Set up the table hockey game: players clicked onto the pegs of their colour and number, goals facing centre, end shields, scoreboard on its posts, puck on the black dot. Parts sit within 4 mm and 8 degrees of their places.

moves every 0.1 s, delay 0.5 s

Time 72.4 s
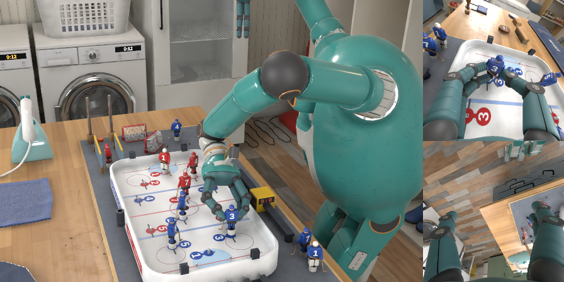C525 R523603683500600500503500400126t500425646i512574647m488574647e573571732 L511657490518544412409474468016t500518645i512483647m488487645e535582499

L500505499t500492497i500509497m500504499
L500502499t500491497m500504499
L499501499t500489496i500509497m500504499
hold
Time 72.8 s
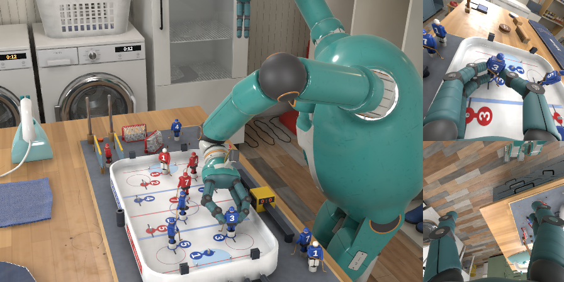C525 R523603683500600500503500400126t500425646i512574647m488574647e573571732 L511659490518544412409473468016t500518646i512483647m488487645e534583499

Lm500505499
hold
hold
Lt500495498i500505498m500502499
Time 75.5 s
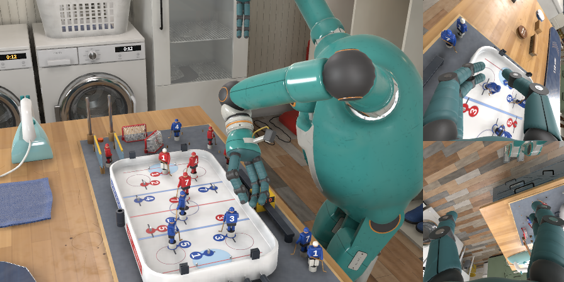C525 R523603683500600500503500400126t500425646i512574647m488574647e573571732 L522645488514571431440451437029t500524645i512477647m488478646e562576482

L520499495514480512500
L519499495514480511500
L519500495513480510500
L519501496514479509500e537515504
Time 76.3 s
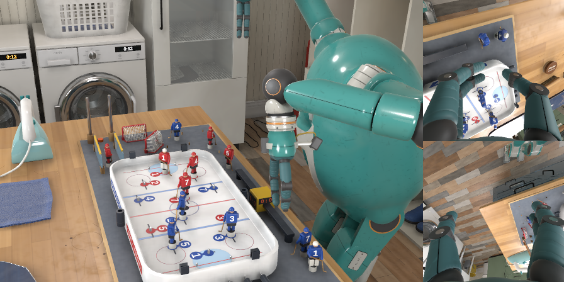C525 R523603683500600500503500400126t500425646i512574647m488574647e573571732 L539645485505595471507470405030t500524645i512477647m488477647e601595469

L511516497508488502500
L506517499504494500500
L501512500
L500508500
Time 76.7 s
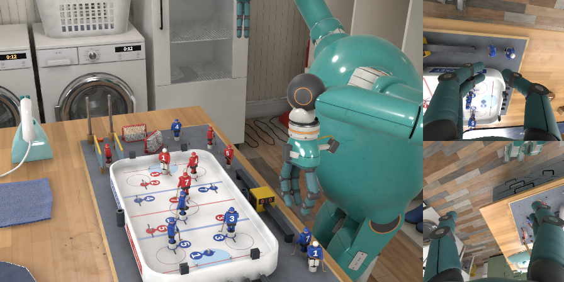C525 R523603683500600500503500400126t500425646i512574647m488574647e573571732 L547646483500600493540493409030t500524645i512477647m488477647e617600472

hold
L500501500
hold
hold
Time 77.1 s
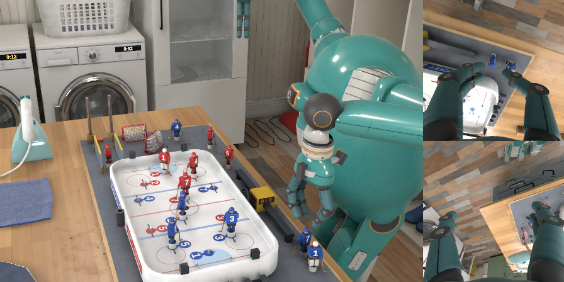C525 R523603683500600500503500400126t500425646i512574647m488574647e573571732 L551653483498600504554504416030t500524645i512477647m488477647e626602475

hold
L500508502500499500500t500498500i500502500m500502500
L500516505500498500500t500495499i500505499m500504499
L500519504t500499500i500501500m500501500
L500517501t500496499i500504499m500504499e501503500
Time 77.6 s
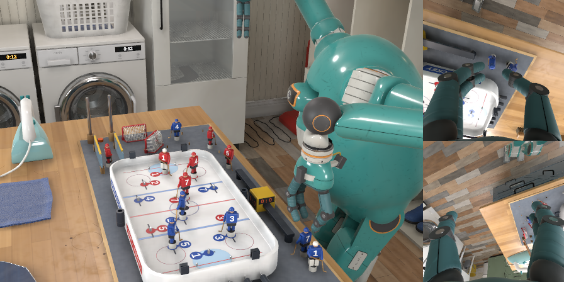C525 R523603683500600500503500400126t500425646i512574647m488574647e573571732 L551654483498600504554504416030t500524645i512477647m488477647e626602475

L500512500t500496500i500504500m500504500
L500507500
L500504500t500497501i500504501m500504501
Lt500497501i500504501m500504501
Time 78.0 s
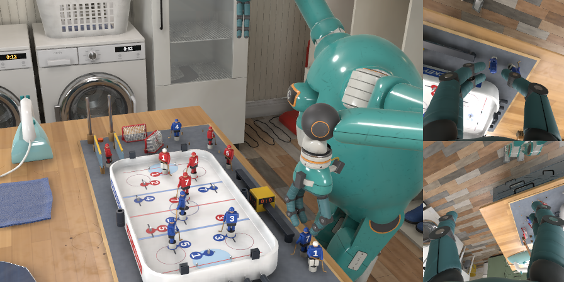C525 R523603683500600500503500400126t500425646i512574647m488574647e573571732 L551659484498600504555504417025t500522645i512479646m488479646e626601475

Lt500496500i500505500m500504500
Lt500495500i500506500m500505500
Lt500495500i500506500m500506500
Lt500498499i500502499m500502499
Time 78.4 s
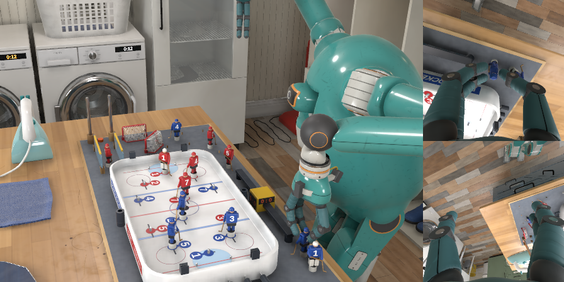C525 R523603683500600500503500400126t500425646i512574647m488574647e573571732 L551664484498600504555504417018t500518645i512483646m488483646e626602475

Lt500495498i500504498m500504498
Lt500491495i500507496m500506496
L500499500t500490496m500507497
L500491500t500489496i500508497
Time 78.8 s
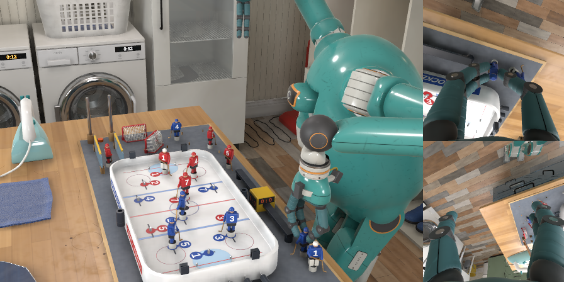C525 R523603683500600500503500400126t500425646i512574647m488574647e573571732 L551664484498600503555504417011t500515646i512487647m488486647e626602475

L500482500t500490496m500507498
L498470502500501500500e497500499
L494461507500504500500m500508497e490499496
L484463517500511500500e477493492
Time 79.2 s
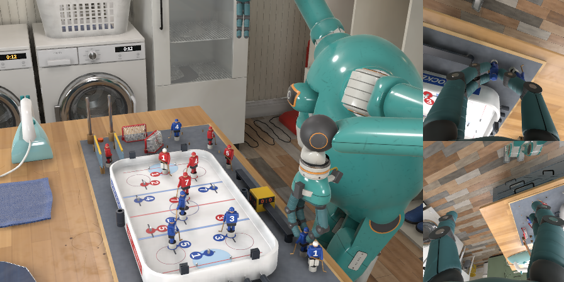C525 R523603683500600500503500400126t500425646i512574647m488574647e573571732 L551664484498600504555504417010t500514645i512488647m488487646e626602475

L475471527500517500500e465487489
L467483535500523499500
L462492540500527500500
L460499543500527500500
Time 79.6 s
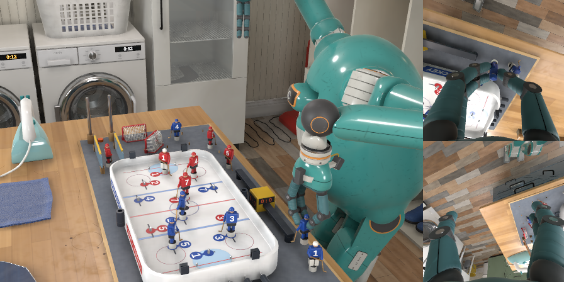C525 R523603683500600500503500400126t500425646i512574647m488574647e573571732 L550654485498600504554504416009t500514645i512488647m488487647e626601475

L460500544500528500500
L461501543500528500500
L461501543501528500500
L461501543501528500500
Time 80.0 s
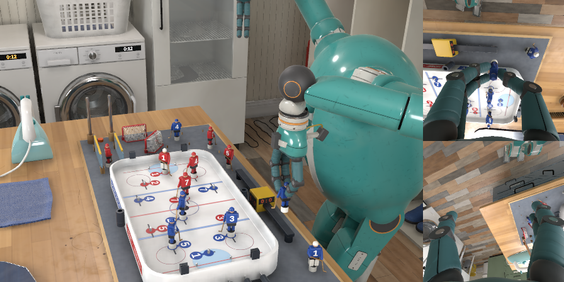C525 R523603683500600500503500400126t500425646i512574647m488574647e573571732 L539643497499600504528504404009t500514645i512488647m488487646e611596471

L462502542501527500500e446483523
L467505537501523501500
L473508529501518501500
L483510518501512501500
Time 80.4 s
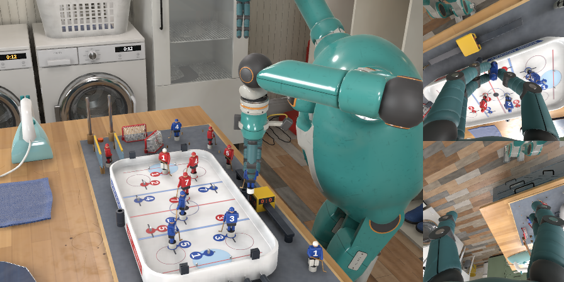C525 R523603683500600500503500400126t500425646i512574647m488574647e573571732 L521643516501600503486503401009t500514645i512488647m488487646e585585472

L492512509500506500500
L497510503500503500500
L499507500
L500504500501500501500
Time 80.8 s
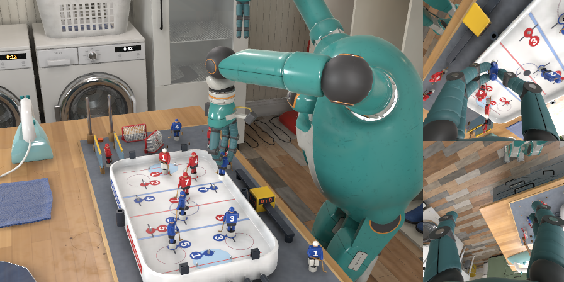C525 R523603683500600500503500400126t500425646i512574647m488574647e573571732 L505644533502600503451504413009t500514645i512488647m488487646e561578481

hold
hold
hold
hold
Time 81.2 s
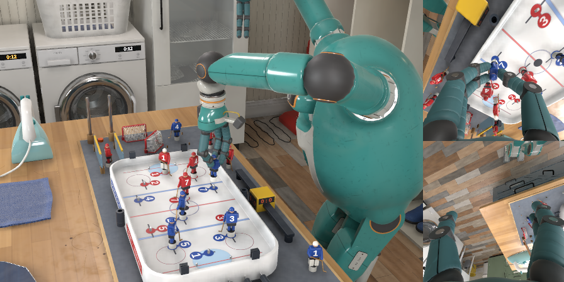C525 R523603683500600500503500400126t500425646i512574647m488574647e573571732 L502649537503600503443504418009t500514645i512488647m488487646e554578485

L500501499
L500503499
L501505499
L501505499
L500505499
L500506500
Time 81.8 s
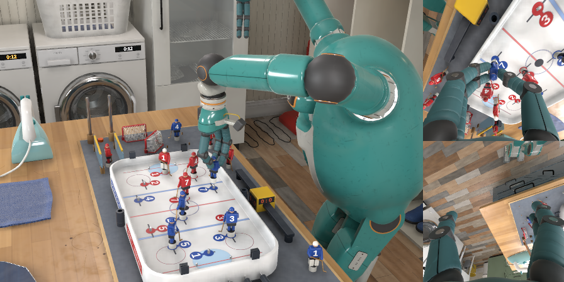C525 R523603683500600500503500400126t500425646i512574647m488574647e573571732 L502649537502600504443504418009t500514645i512488647m488487646e554579484

L500506500
L500505500
L500505500
L500506500
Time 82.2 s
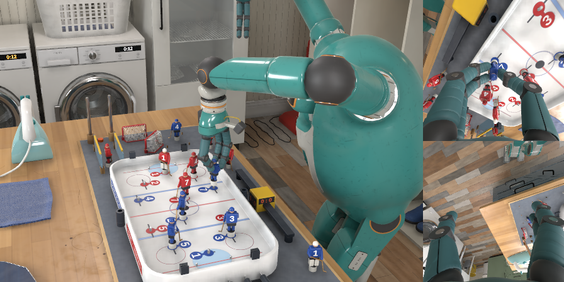C525 R523603683500600500503500400126t500425646i512574647m488574647e573571732 L502651536502600504443504418009t500514645i512488647m488487646e554579484

L500507500
L500509500
L500500500
hold
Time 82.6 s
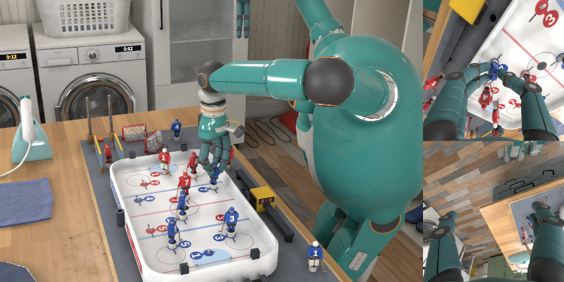C525 R523603683500600500503500400126t500425646i512574647m488574647e573571732 L502653536502600504443504418009t500514645i512488647m488487646e554580484

hold
hold
hold
hold
